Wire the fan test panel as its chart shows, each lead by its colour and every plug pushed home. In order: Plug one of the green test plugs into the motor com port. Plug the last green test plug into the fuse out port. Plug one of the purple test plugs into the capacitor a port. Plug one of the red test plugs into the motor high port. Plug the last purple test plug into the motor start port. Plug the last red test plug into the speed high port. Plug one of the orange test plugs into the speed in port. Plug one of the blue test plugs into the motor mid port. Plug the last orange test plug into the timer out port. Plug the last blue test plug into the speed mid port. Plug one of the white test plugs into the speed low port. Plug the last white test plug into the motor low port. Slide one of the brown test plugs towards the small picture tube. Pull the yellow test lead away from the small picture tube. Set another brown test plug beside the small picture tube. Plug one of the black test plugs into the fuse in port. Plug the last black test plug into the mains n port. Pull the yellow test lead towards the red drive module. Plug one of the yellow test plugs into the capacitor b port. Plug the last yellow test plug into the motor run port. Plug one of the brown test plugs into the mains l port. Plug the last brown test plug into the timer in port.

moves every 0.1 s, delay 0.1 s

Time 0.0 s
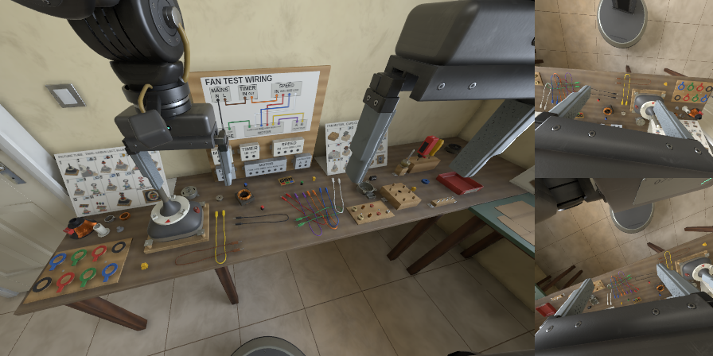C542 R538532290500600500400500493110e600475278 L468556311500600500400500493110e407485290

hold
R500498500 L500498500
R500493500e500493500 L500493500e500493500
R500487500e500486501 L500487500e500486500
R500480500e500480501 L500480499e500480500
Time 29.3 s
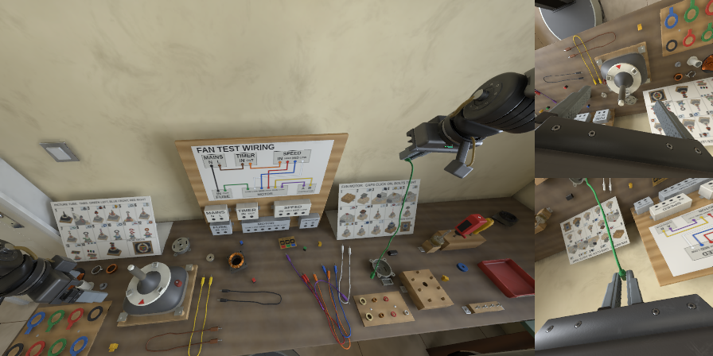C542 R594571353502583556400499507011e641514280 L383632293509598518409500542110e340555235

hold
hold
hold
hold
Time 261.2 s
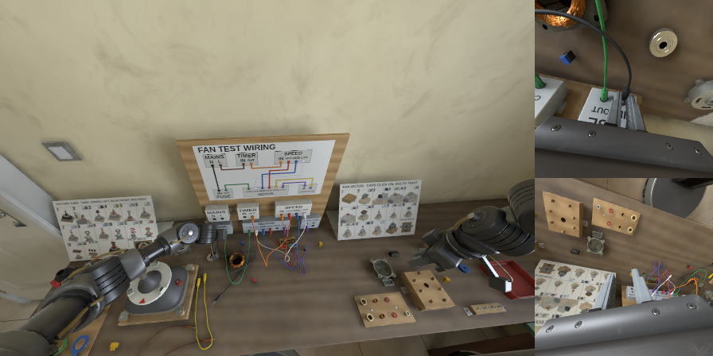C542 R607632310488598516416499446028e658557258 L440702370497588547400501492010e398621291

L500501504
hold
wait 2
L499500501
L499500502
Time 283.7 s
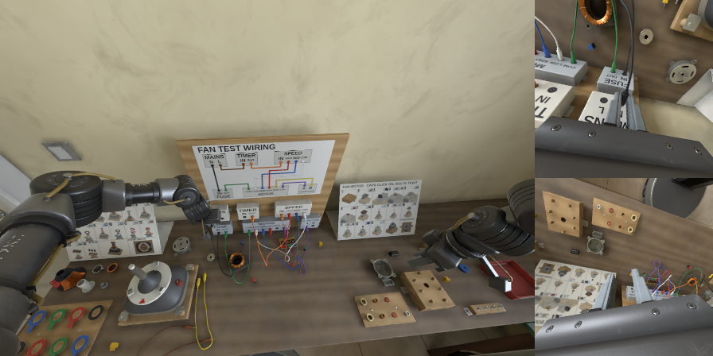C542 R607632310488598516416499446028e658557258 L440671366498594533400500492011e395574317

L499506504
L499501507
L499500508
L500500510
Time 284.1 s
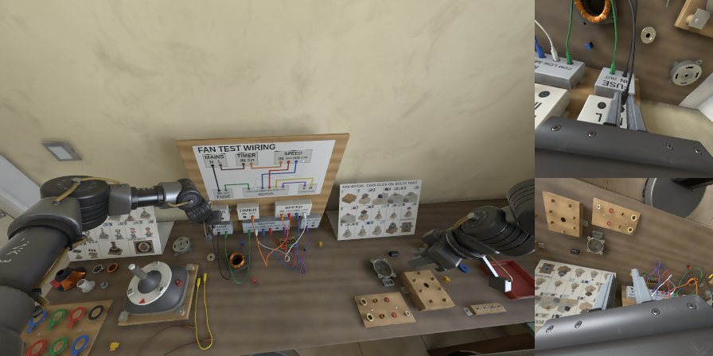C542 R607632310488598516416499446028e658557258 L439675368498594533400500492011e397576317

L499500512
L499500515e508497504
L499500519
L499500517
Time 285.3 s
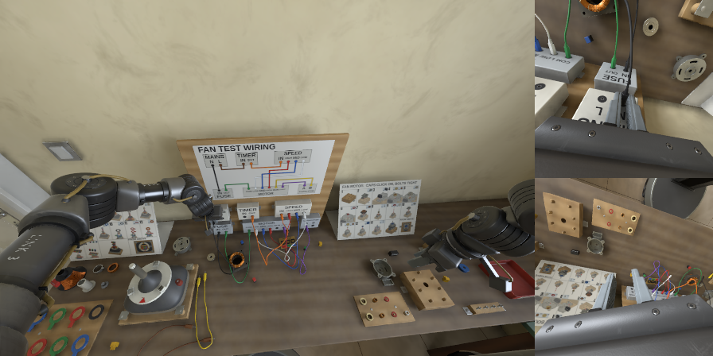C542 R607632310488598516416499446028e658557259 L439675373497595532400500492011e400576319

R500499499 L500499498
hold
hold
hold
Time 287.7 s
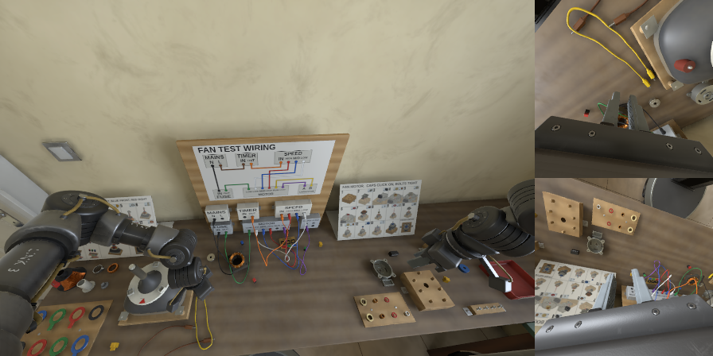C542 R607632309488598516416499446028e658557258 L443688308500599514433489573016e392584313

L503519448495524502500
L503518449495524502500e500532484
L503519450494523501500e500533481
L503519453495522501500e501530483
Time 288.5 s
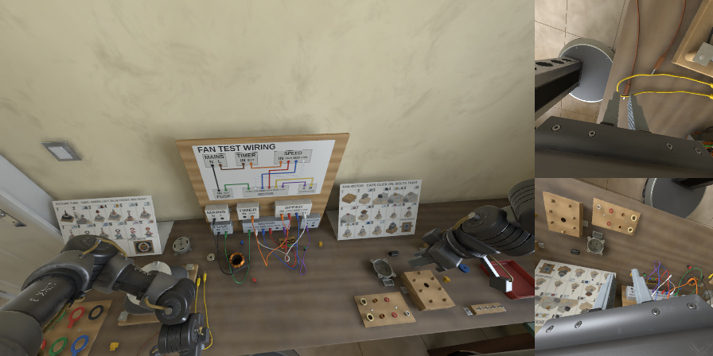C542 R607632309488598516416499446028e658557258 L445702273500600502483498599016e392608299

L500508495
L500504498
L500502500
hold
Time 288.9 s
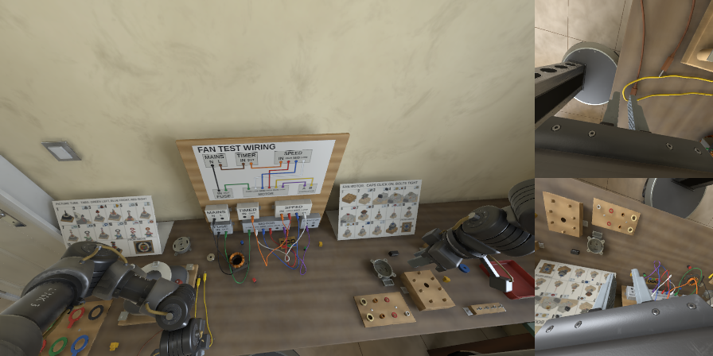C542 R607632309488598516416499446028e658557258 L446706270500600500489500599016e392611296

hold
hold
L500504500
L500510499
L500517498
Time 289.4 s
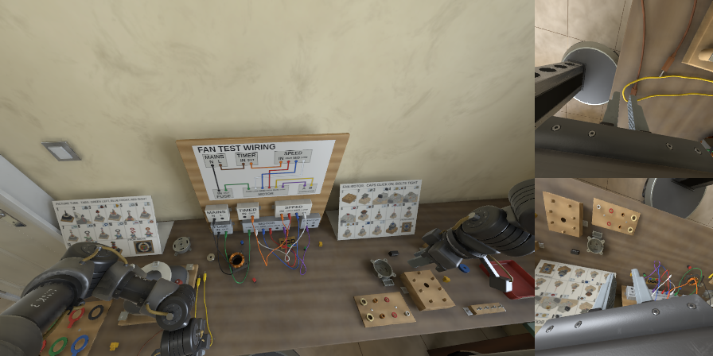C542 R607632309488598516416499446028e658557258 L446707270500600500489500599016e392611296

L500520498
L500518499
L500514499501501500500
L500508500
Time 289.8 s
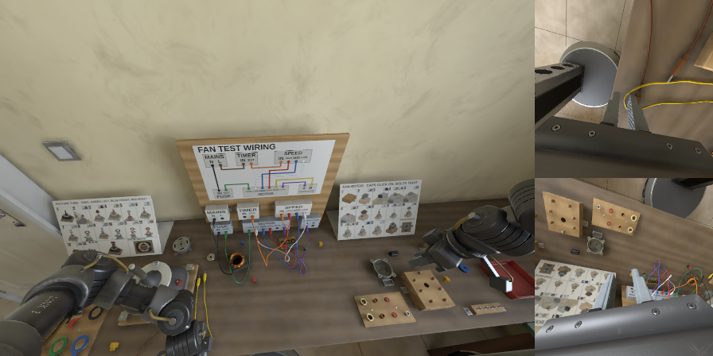C542 R607632310488598516416499446028e658557258 L446714269500600500489500599016e392615293

L500504500500500500500
L500501500
hold
hold
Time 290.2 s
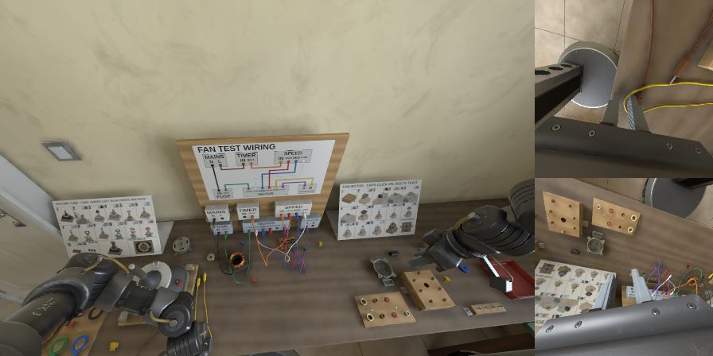C542 R607632309488598516416499446028e658557258 L446716269500600500489500599016e392616292

L500500500500500500484
hold
hold
hold
hold
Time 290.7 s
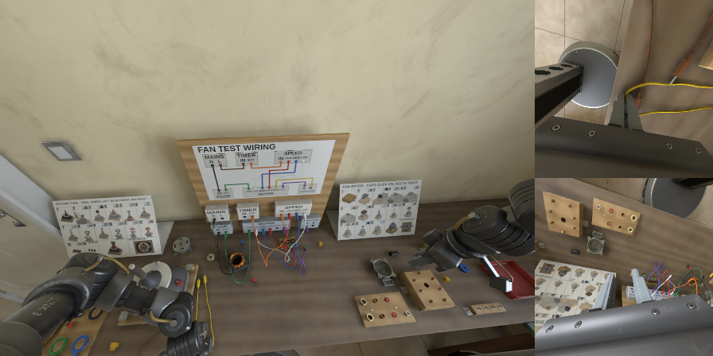C542 R607632309488598516416499446028e658557258 L446716269500600500489500599002e392616292

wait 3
L503493501
L505483503e505493510
L508470508e509487518
L509459512500501500500e512480525
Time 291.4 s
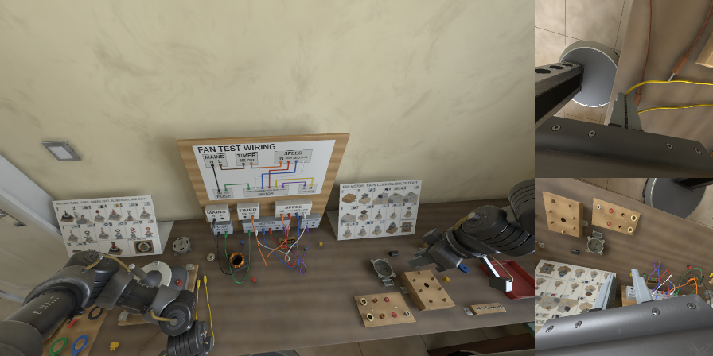C542 R607632310488598516416499446028e658557258 L447713270500600500489500599002e393615293

L506452516500502500500e513473530
L502448520e513465533
L498447524500502501500
L495447526500503501500
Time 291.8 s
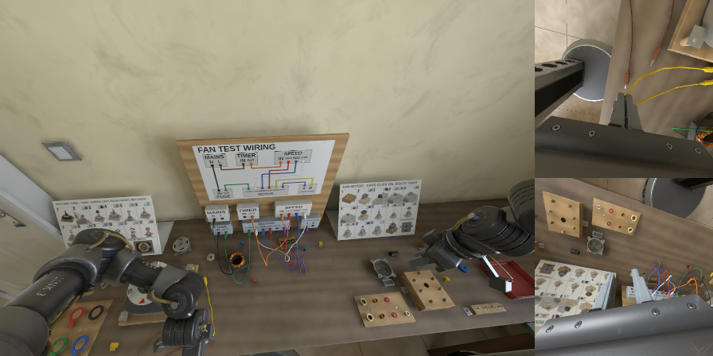C542 R607632309488598516416499446028e658557258 L449697274501600501491499600002e397605304

L494448527500504501500e502445529
L493448528499504500500e500436524
L493450529499504500500e493436517
R500500500 L494450530499504500500e490439509
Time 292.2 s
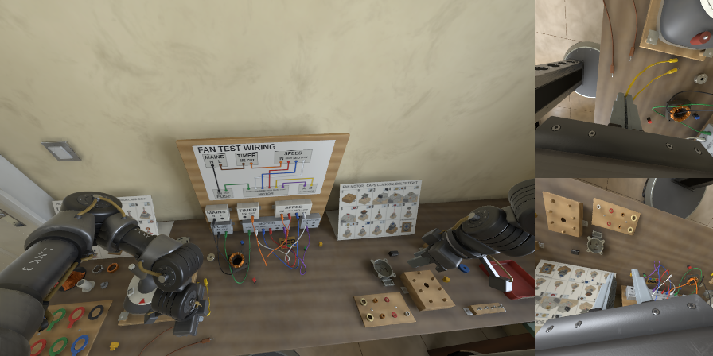C542 R607632309488598516416499446028e658557258 L447673286500600501496499600002e398583316

L497451530499506501500e491444506
L501450531499507501500
L509452530498508501500e506443504
L517455529498509501500e516443505
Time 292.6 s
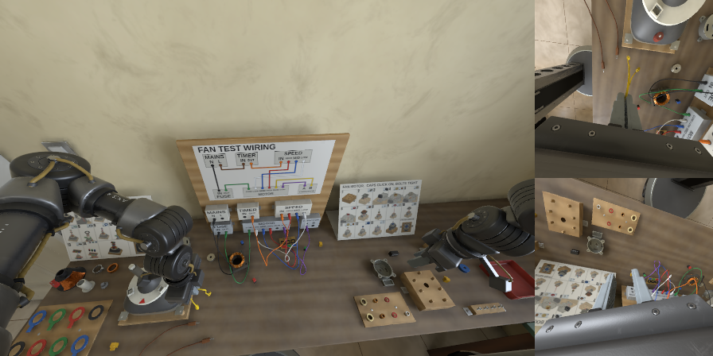C542 R607632310488598516416499446028e658557258 L446653299500600500504500600002e394559318

L528459527498511500500e524451506
L537466523498513500500e533465507
L545474518498515500500
L550484512498516500500
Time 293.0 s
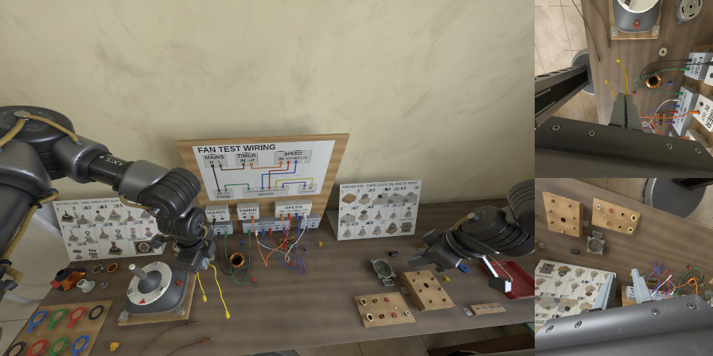C542 R607632310488598516416499446028e658557258 L454638309499600497516503599002e404540321

L553493506499516499500
L555501502500517498500
L554507499501518498500e553506507
L554510497501518498500e555508504
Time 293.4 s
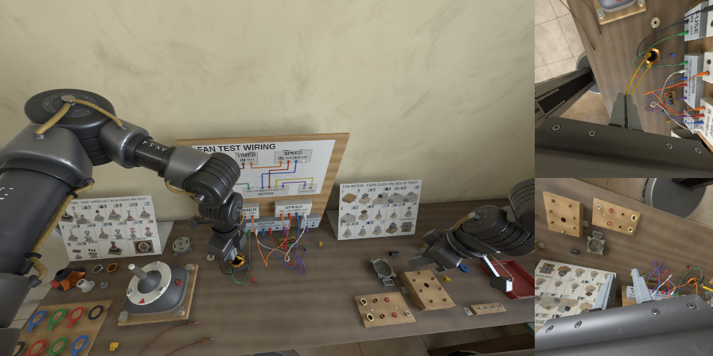C542 R607632310488598516416499446028e658557258 L477632313498600495541505591002e424537325

L553513496502517499500e555509501
L553516496502517498500e555512497
L552518498502517498500e551516495
L552520502502517498500e547522494
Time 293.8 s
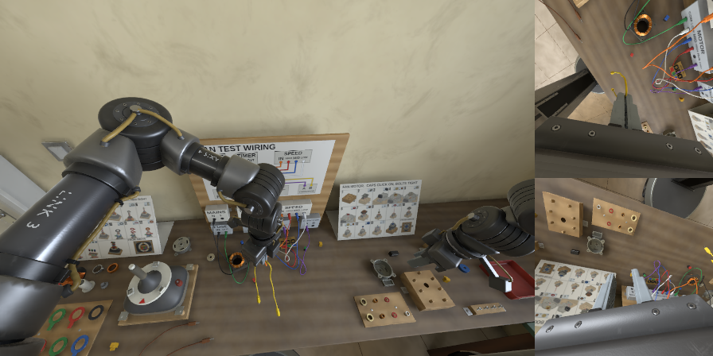C542 R607632309488598516416499446028e658557258 L499637312499600497562503578002e447541326

L547522512502514499500
L538526520502511499500
L517534515501506499500
L498541503
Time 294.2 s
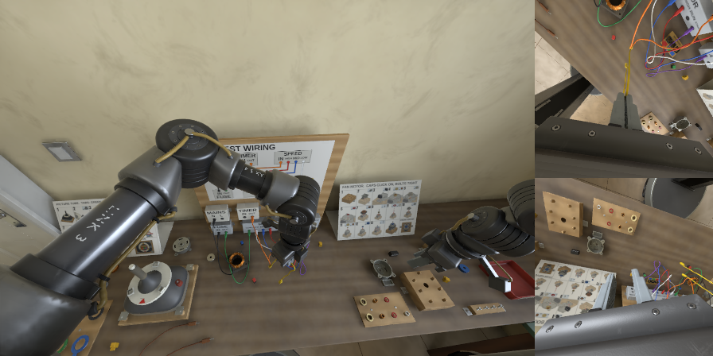C542 R606632310488598516416499446028e658557258 L518647315500600499577501564002e465550322

L479540485e483539505
L470534471e478538505
L466531463
L467530463
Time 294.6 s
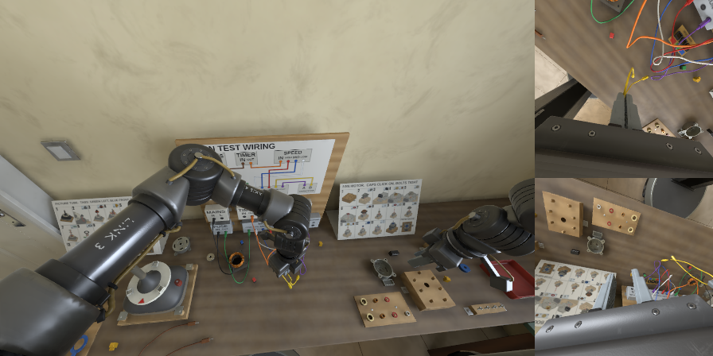C542 R606632309488598516416499446028e658557258 L514662311501600499578500562002e461563323

L468534463
L470534464
L470537465e484539494
L471538467e480548489
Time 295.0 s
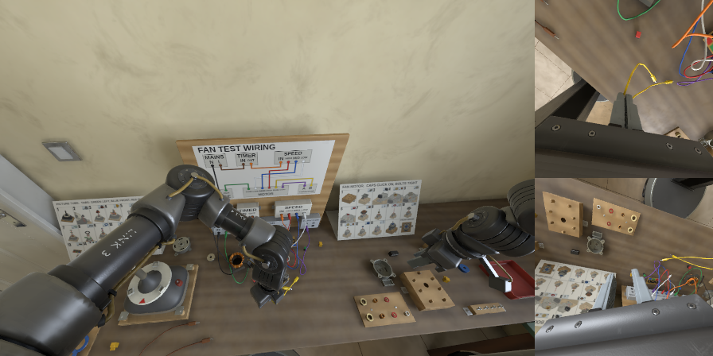C542 R606632310488598516416499446028e658557258 L501676296501600500578500562002e454577323

L472540469e476553485
L473542469
L475546471e475549478
L479547475e472550474
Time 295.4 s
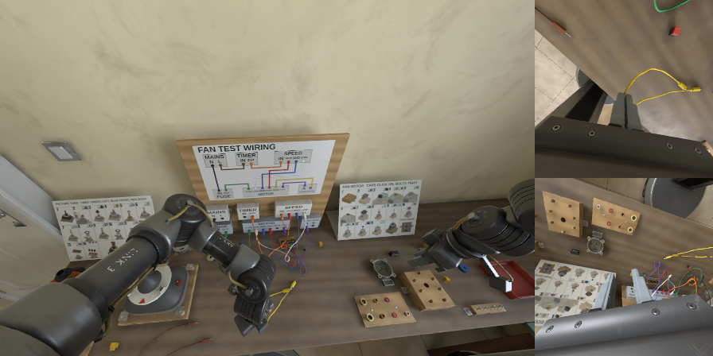C542 R607632310488598516416499446028e658557258 L490692283501600499578500562002e446596318

L483545480e470548470
L487540486e475538473
L492531491
L496522495
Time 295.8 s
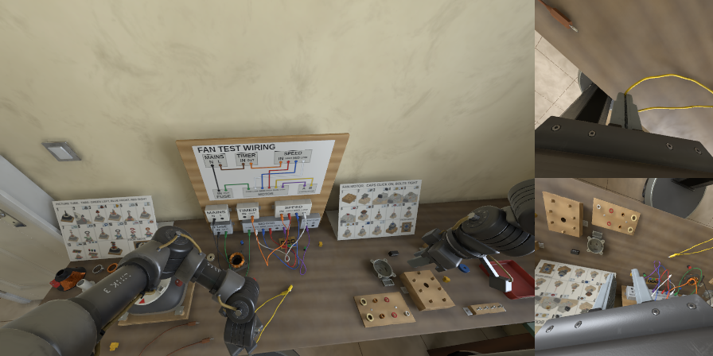C542 R607632310488598516416499446028e658557258 L482710274500600499578500562002e434615307

L499512498
L500505500e495506495
Le495505496
hold
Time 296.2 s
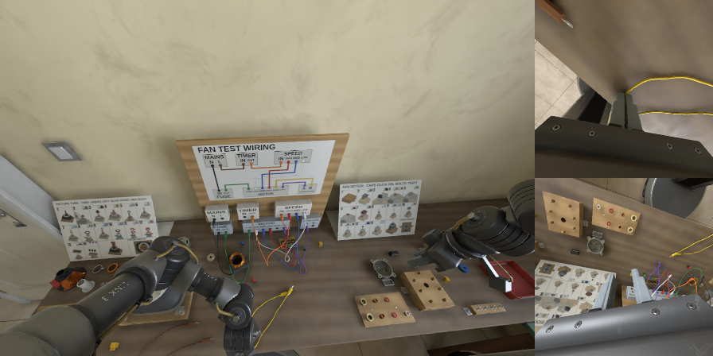C542 R607632310488598516416499446028e658557258 L481717273500600499578500562002e432619303

L499500500
hold
hold
hold
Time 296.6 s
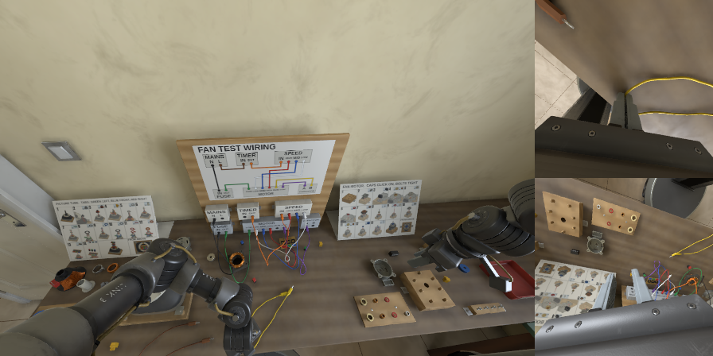C542 R607632310488598516416499446028e658557258 L481716273501600499578500562002e431620303

L500500500500501500526
hold
hold
hold
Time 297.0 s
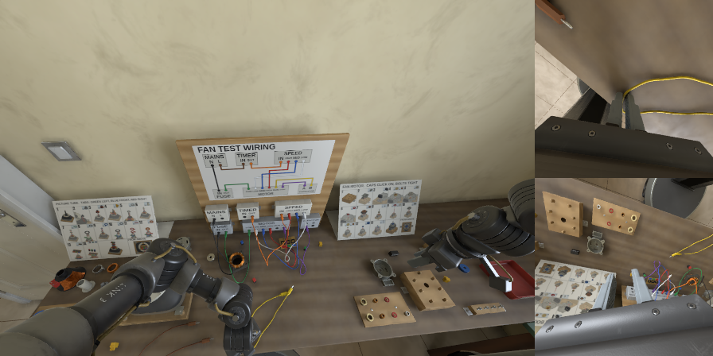C542 R607632310488598516416499446028e658557258 L481717273501600499579500561014e431620303

hold
hold
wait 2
R497507502501501500494 L500492500
R493516505501502500500 L499482500500499500500
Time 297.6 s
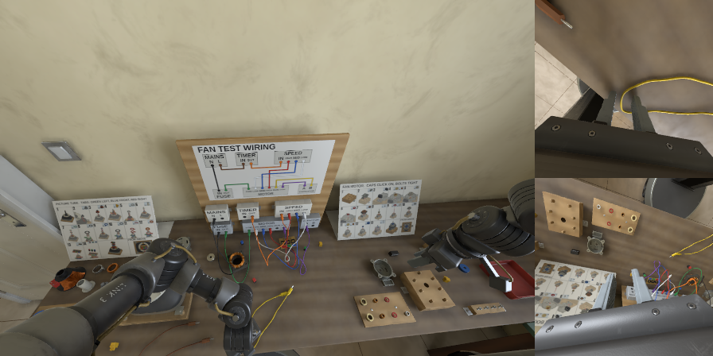C542 R607632310488598516416499446028e658557258 L481717273501600499579500562028e431620303

R488529510502504500500 L496469500501496498500
R483540514502505501500 L491463500501492496500
R479547515503507501500e491523527 L482467502501485492500
R476551515504508501500e488526529 L473476501500479488500
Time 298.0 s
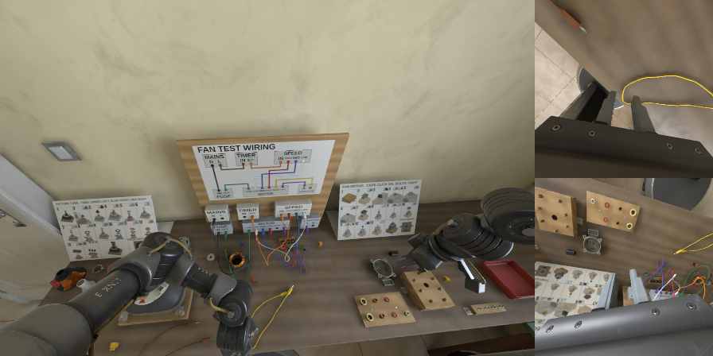C542 R602643313489598518413499450022e656562265 L479706273503600500575497566028e428616306

R473550515504509501500 L468486500499475486500
R471550514504511501500 L467492499498473485500e407494463
R470549512505512501500 L468495500497473485500
R469549510505513501500 L468496502497474484500
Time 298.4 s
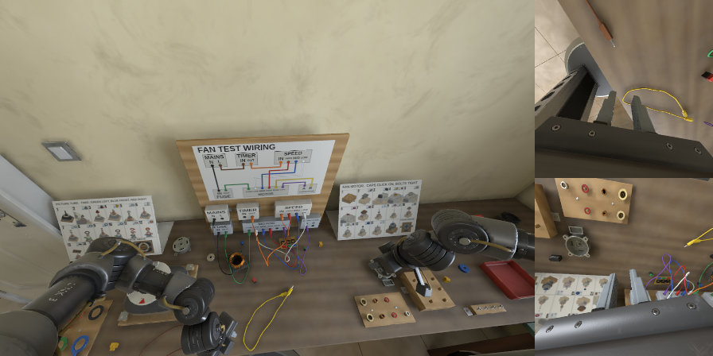C542 R592664319490597524408500462022e651574276 L468699273520598503549487586028e397613298

R467546508506515501500 L468498502496475484500
R463544506507517501500 L467500502495475483500
R460539503507519500500 L468502502493476483500
R457535501507520500500e461548517 L469504503493478484500
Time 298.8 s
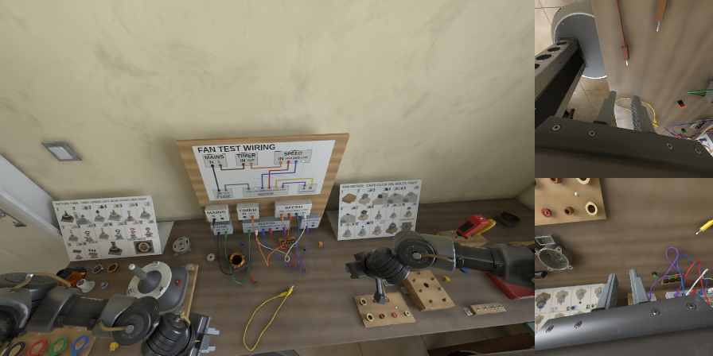C542 R579683323495594533402501481022e641592285 L455698274539592507512487598028e368608275

R456529499508521501500e457547514 L474507502493482486500
R455526496508522501500e454549507 L479509501494485489500
R454520493509522501500e451552497 L487511500496491493500
R452516490509522501500e447553486 L493511500498495496500
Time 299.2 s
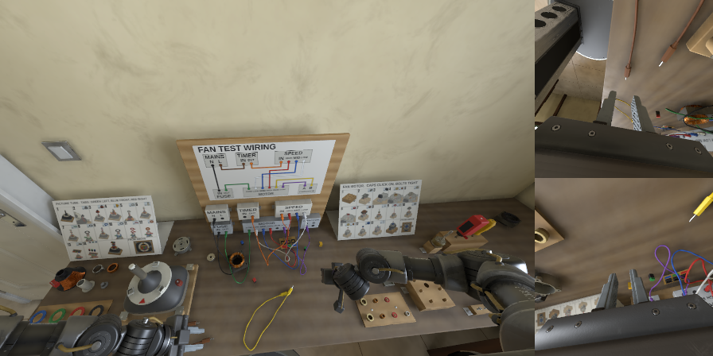C542 R562696323506590542401501511022e624612291 L445700275553584511484497599028e358602262

R453510488508522500500e446552477 L497508500499498498500
R452506486506521499500 L499504500
R452502485505520498500 L500502500
R453500485504519497500
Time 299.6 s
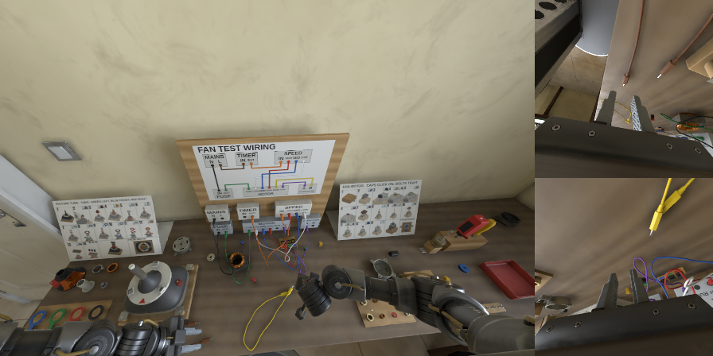C542 R542701318520585548409499541022e602633283 L443703275556582512479500598028e357603260

R460500486503516497500
R469502488502512497500
R480504492501507498500
R488506495501504499500
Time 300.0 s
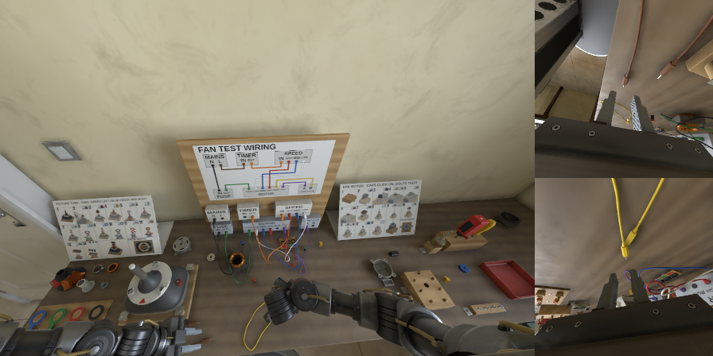C542 R527701313533583545419500559022e580642278 L443704275556582512479500598028e358603260

R495506498
R498504500500501500500
R499502500
hold
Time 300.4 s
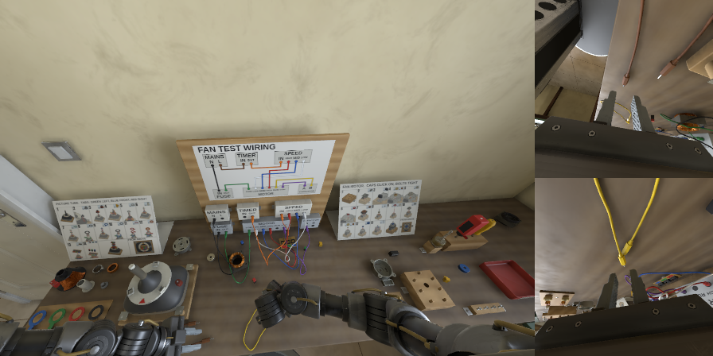C542 R522703311537582544423500564022e575643278 L443704275556582512479500598028e358603260

hold
hold
R503505502500500500495
R504510505
